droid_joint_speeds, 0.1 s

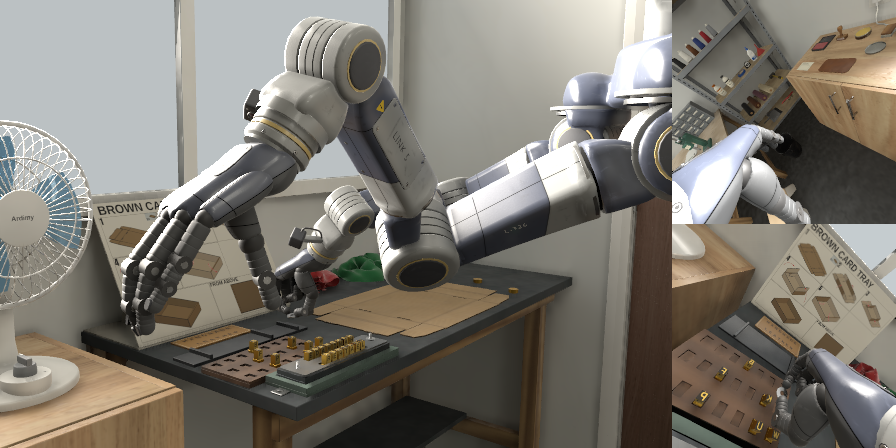R joints 34 66 -87 84 28 -83 82, 589 -189 71, 1 -1 -100, 86 -51 2, 5, tips 18 32 107, 18 59 108, 6 45 64, -10 42 58, -21 41 53. L joints -4 70 48 90 -47 -95 -22, 522 456 264, 0 0 -100, -77 -64 0, 96, tips 15 12 123, 21 -106 124, 4 -106 125, -13 -107 122, -28 -104 102. Torso joints 569. Base. Camera 337 976 406, 15 -98 -13, -99 -15 1

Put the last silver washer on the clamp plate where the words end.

[-0.55, 0.01, 0.07, -0.02, 0.07, -0.35, 0.38, 1.00, 0.000, 0.000, 0.000, 0.000, 0.000, 0.000, 0.000, 0.000, 0.000, 0.000, 0.000, 0.000, 0.000, 0.000, 0.000, 0.01, 0.03, -0.01, -0.01, -0.01, -0.02, 0.00, 0.00, 0.000, 0.000, 0.000, 0.000, 0.000, 0.000, 0.000, 0.000, 0.000, 0.000, 0.000, 0.000, 0.000, 0.000, 0.000, -0.010, 0.000, 0.000, 0.00]
